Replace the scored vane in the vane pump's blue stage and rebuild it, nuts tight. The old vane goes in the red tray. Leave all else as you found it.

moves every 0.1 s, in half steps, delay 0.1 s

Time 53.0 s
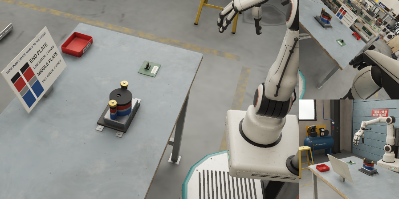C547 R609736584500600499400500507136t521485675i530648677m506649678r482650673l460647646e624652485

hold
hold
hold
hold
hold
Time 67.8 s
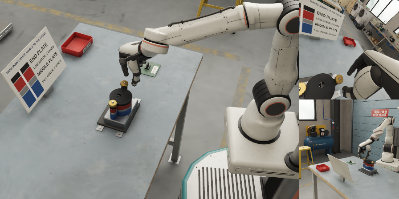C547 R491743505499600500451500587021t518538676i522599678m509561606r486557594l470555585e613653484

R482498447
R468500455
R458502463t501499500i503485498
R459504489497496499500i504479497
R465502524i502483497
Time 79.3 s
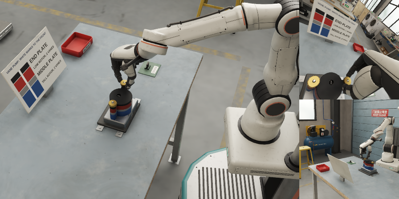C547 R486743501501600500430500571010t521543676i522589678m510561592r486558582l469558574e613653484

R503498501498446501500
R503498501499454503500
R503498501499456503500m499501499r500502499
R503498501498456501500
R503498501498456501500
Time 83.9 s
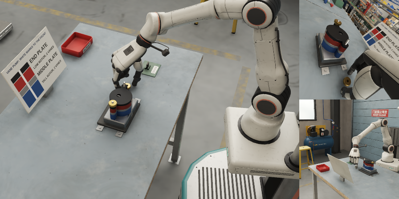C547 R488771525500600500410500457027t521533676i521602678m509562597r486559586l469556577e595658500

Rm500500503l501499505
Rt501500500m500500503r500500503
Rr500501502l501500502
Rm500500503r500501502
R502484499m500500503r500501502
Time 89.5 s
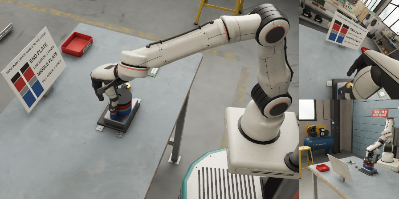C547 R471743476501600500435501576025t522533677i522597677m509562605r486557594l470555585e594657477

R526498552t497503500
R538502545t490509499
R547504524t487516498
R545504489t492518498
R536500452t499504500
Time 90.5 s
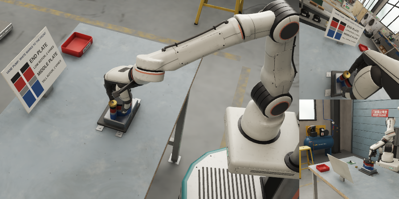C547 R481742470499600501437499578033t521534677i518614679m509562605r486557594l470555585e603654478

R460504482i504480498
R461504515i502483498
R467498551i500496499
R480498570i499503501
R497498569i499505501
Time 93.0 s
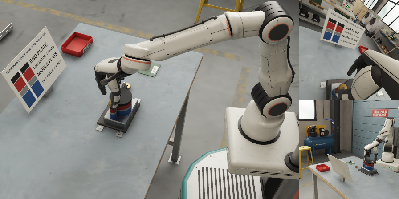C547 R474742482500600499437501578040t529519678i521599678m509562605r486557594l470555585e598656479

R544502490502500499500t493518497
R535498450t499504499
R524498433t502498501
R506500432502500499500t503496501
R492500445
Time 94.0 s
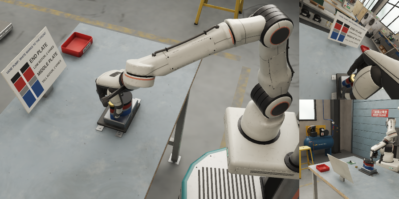C547 R474743466500600501438500578025t521533677i522597677m509562605r486557594l470555585e596656475

R481498569i499503501
R498498568i499505501
R512496558
R527498549
R540500544t491509499
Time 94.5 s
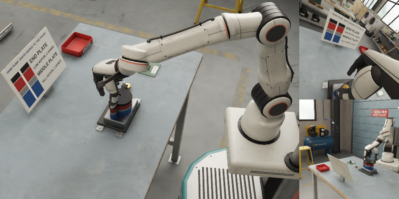C547 R472742480500600499438501578036t531523678i522599678m509562605r486557594l470555585e595656478

R549502523t487517498
R545502489t492519498
R535500450502500499500t499505499
R522498434t502498501
R505500435t503496501
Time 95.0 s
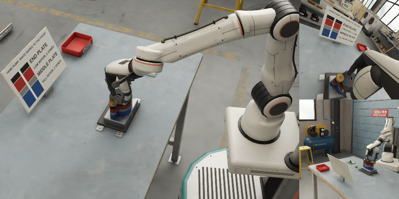C547 R482742478500600500438500579022t519537676i522599678m509562605r486557594l470555585e605654480

R491498443
R474500450t501498500i501496499
R468502455i503487499
R480504469i503480498
Ri502483498
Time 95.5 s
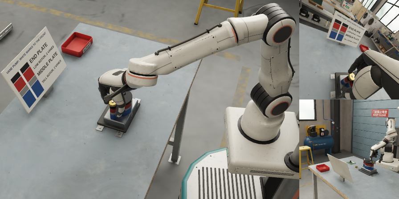C547 R477742466500600501438500579029t521533677i521605679m509562605r486557594l470555585e598656476

R502496499498500501500i500494499
Ri499502501
R498498505i499505501
R483500516
R468498531
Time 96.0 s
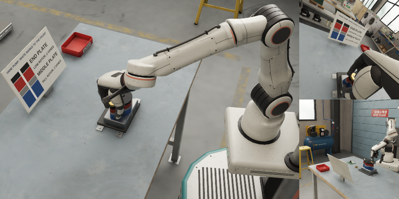C547 R476742465500600500438500579026t521533677i522598678m509562605r486557594l470555585e597656475

R470498552500502500500
R481498569
R499498568
R514496557
R530498550t497505499
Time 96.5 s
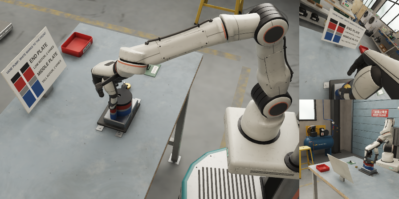C547 R471742479501600499439501579033t527526678i522599678m509562605r486557594l470555585e594657478

R542500543t490511499
R548502521t487518498
R543504488t492519497
R535500450t499504499
R521498432t502497501
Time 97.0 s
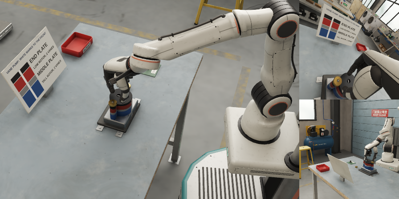C547 R481742482500600499439500579021t518538676i522599678m509562605r486557594l470555585e604654480

R504498433
R491500443
R475500452
R465502458497500499500i503487499
R461504484i503481498
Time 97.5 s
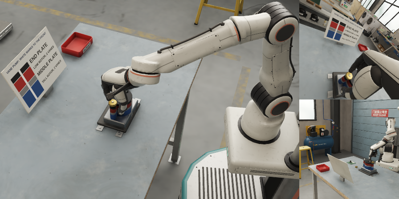C547 R478742468500600501440499580032t521534677i520613679m509562605r486557594l470555585e600655477

R464502518i502484498
R470498552i500497500
R484498570i499503501
R500496567
R513496557i499503500
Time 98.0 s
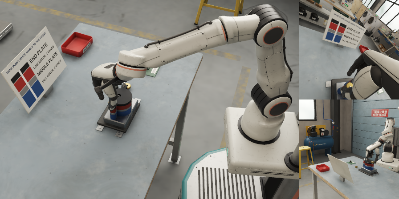C547 R471742477501600500440501580026t522533677i522598678m509562605r486557594l470555585e593657477

R528498551t497504499
R540500544t490511498
R548502521t487518497
R545502488t493519497
R533500451t500504500
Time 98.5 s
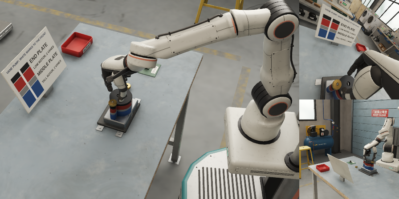C547 R479742484500600499440501580025t519535676i521600678m509562605r486557594l470555585e602655480

R521498432t502498501
R504498433t503496501
R491498443
R473500453t501498500
R463502459497500499500i503487499
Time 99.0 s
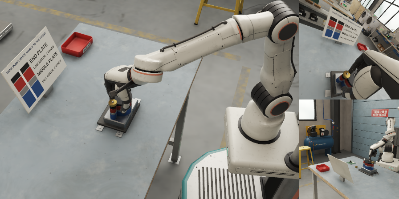C547 R481741470500600501441499580032t521534676i518614679m509562605r486557594l470555585e602655478

R459504485i504481498
R462504518i502483498
R470498552i500495499
R484496570i499502500
R501496569i499505501
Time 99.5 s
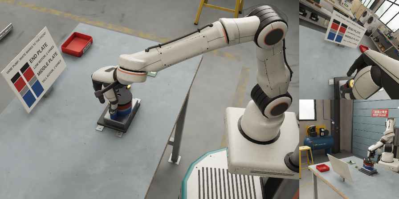C547 R471742473501600500440500580024t521533676i522595677m509562605r486557594l470555585e593658475

R514498559
R527498549
R541502541t490510499
R548504521t487517498
R545506488t493518498
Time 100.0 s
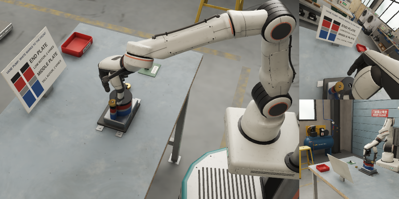C547 R477742484500600499441501580031t521528677i522599678m509562605r486557594l470555585e599655480

R533500451t500504500
R519498433t503498501
R503498436502502499500t503496501
R489500444
R473500453
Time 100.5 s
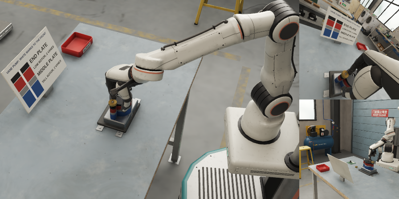C547 R482742472499600501442499581028t521535677i520607679m509562605r486557594l470555585e603654478

R463502459t500499500i503487499
R460504487i503481499
R463502520i502483498
R470498552i500496499
R485498567i499503500
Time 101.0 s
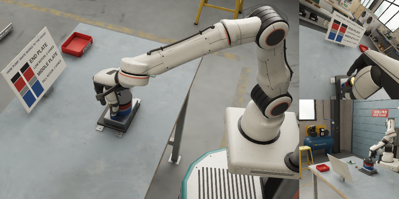C547 R472742469500600501441500581023t521533677i522595677m509562605r486557594l470555585e593658475

R501496569
R516496558
R530498550i500502500
R542500543t490510498
R545502520t488518497
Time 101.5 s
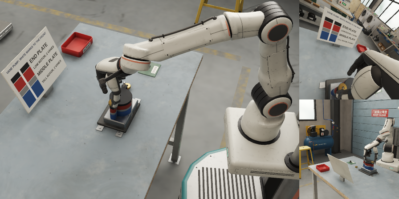C547 R475741482500600499441501581041t528518678i522599678m509562605r486557594l470555585e597656479

R542502486t494518497
R533500449502500499500t500504500
R519498433t502498501
R502498434t503496501
R489498444
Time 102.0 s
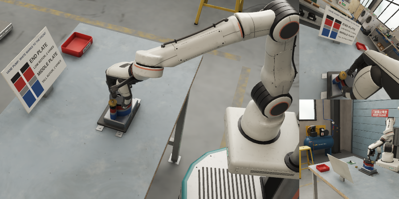C547 R483742474499600500441499581024t520536676i522600678m509562605r486557594l470555585e604654479

R473500453497500499500t501498500i501496500
R461502460497500499500i502487499
R460504487i503481499
R467504520i502485498
R494500548i500498500
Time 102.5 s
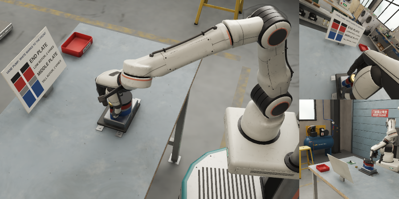C547 R474742467500600501442499581025t522533676i522598678m509562605r486557594l470555585e595657474

R526502556i499503500
R527500538
hold
R503500501
hold
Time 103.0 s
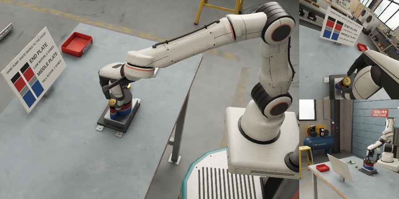C547 R477743475500600500442500581026t522533676i522599678m509562605r486557594l470555585e598656477

Rt500502500i500499500
Rt500508500i500493500
Rt500511500i500490500
Rt499510500i500490500
Rt499510500i500489500
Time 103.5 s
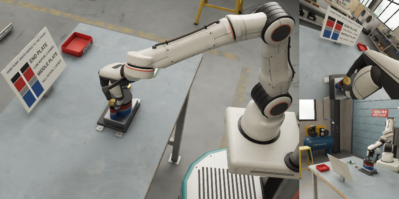C547 R477743475500600500442500581013t522542676i522591678m509562605r486557594l470555585e598656477

Rt500499500i500499500
Rt501504498i501495498m500500497r500501497l500501498
Rt502509497i502491496m500499495r500500496l501500496
Rt501510497i501490497m500500495r500500496l501500496
Rt501512497i501489497m500500495r500500496l501501496
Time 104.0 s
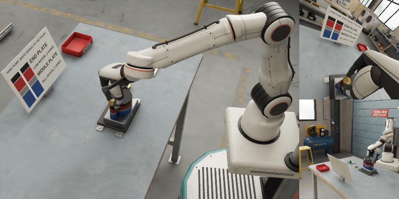C547 R477743475500600500442500581010t521543676i522588678m509562602r486557591l470556582e598656477

Rm500500496r500500496l501501496
Rm500500496r500501496
Rm500500496r499501496l500501497
R501498502500494500500m500500496r499501496l500501497
R501498502500460500500m500500496r499501496l500501497
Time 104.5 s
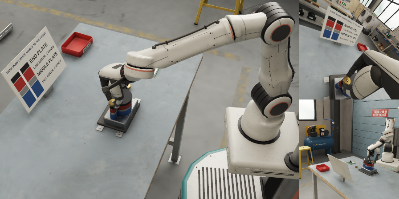C547 R477743475500600500441500581010t521544676i522588678m509562595r486558584l470557576e598656477

R503498501500426500500m500500496r500501497l500501497
R503498503498422501500
R503498503499436503500t503511497m500501497r500502498l500501498
R503498501499444503500
R503496501498446501500
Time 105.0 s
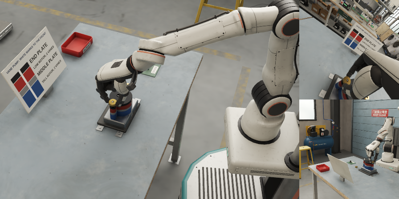C547 R477743475501600501407500536010t522544676i522589678m509563589r486559580l469559572e608653482

R503498501496450502500t501510498m500501500r499502499
R503498501496454502500
R503496501498456501500
R503498501498456501500
R503498501498454501500
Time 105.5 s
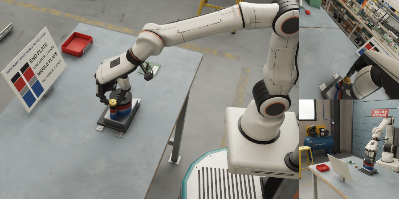C547 R477743475501600501400501491010t521544676i522589678m510564589r485561579l469559572e610653484

R503498501498452501500
R503496501498452501500
R503496501496450502500
R503494501496454500500
R501484502497472499500
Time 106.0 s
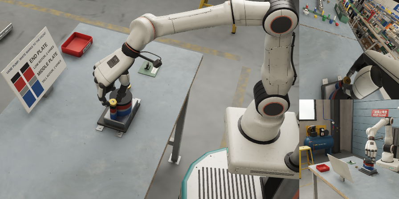C547 R477742475499600501414500448010t521544676i522589678m510564589r485561579l469559572e604654486

R503474501
R503470501
R503474501
R503484501
hold
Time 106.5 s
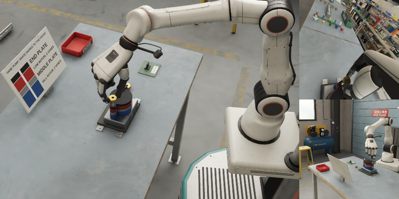C547 R477737475500600500419500442011t521544676i522589678m510564589r485561579l469559572e602655487

hold
R503498503
R510496518500502500500
R520494537500504500500
R535494561500506500500
R546494578500508500500
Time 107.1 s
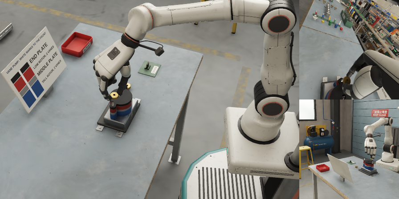C547 R479736479500600500418500443011t521544676i522589678m510564589r485561579l469559572e604654487

R550492587500510500500
R551492589500510500500
R549494590501510497500
R549494590501510497500
R548502586501510497500
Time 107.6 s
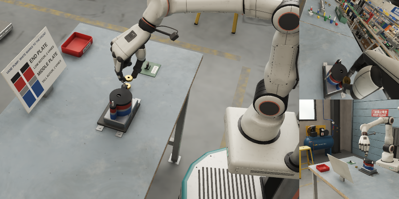C547 R491734502499600499413499450011t521544676i522589678m510564589r485561579l469559572e614653487

R546514583501508497500
R537542567503506497500t503511497
R526566545502504499500
R512588519502502499500
R504598505
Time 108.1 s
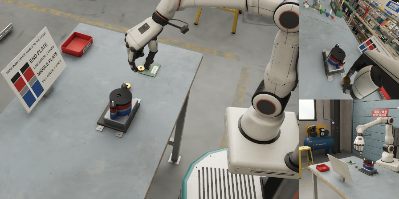C547 R502742521499600499410499457010t522544676i522589678m510564589r485561579l469559572e615652488

R500594496
R499586492
R499566494
R500544496
R501526497
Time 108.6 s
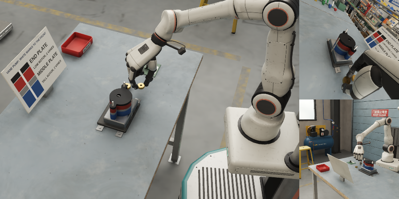C547 R502766521500600499410500457010t523544676i522589678m510564589r485561579l469559572e608654493

R502520499t500508498i501491498
Rt500503499i500497499
R502502499t500499500i500501500
Ri500501500
Rt501498500i500502500
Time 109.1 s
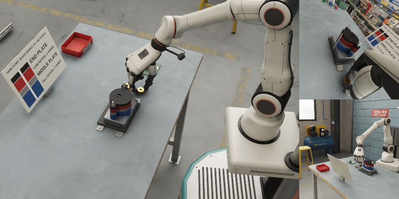C547 R502771521500600500410500457012t522543676i522590678m510564589r485561579l469559572e606654494

Rt500498500i500502500
Rt500494500i500505500m500499502r500499502l500499502
Rt500492500i500507500m500501505
Rt500493500i500506500m500499506r500497508l501497507
Rt499496500m499500508r500498506l501499504
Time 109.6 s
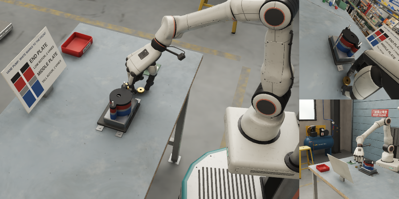C547 R502771520500600500410500457021t522537676i522596678m510564591r486560581l468559573e606654494

Rm499500508r501496506l501498507
Rm500500504r500498505l501499506
Rm500500503
Rm500500503r500500503
Rr500501502l501500501
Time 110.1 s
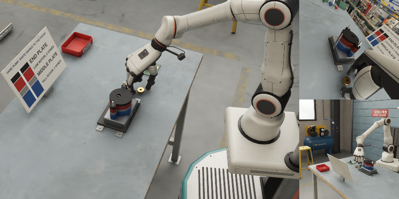C547 R502771520500600500410500457027t521533676i522600678m509563601r486556591l469556583e606654494

Rm500500502r500501502
Rm500499502r500501502
R500496500
R500484500m500499502
R502466499
R503444501
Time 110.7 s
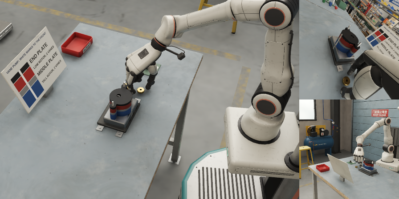C547 R502770521500600500410500457026t521533676i522600678m509562605r486557594l470556584e607654493

R503428501
R502420499
R502424499
R500442500
R500462500
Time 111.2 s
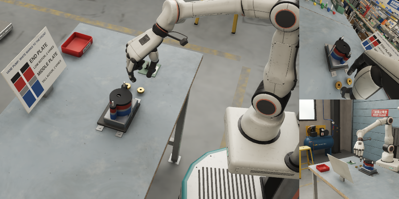C547 R502751521499600500410499457026t521533676i522600678m509561605r486557594l470556584e614653489

R500480500
hold
hold
hold
hold
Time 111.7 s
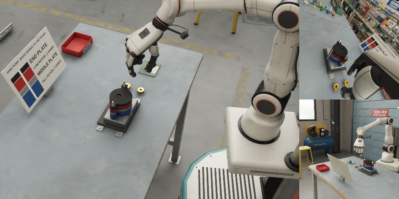C547 R502746521500600500410500457026t521533676i522600678m509561605r486557594l470556584e615653489

Rt500495502i500507502m499500506
Rt499480503i501522503m498507532
Rt500465501i504535501m498539561
Rt500461497i509537497m499572560
Rt501472496i507523496m502570534
Ri507511497m502547508
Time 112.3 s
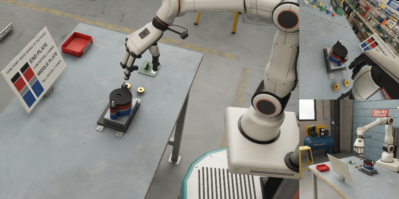C547 R502746521500600500410500457099t521498678i527637680m507600669r486557594l470556584e615653489

Rm502521500
hold
R502496499t500502500i501501499m500495500
R502478499t500507501i501495499m500488500
R501458497t500512501i501493499m500488500
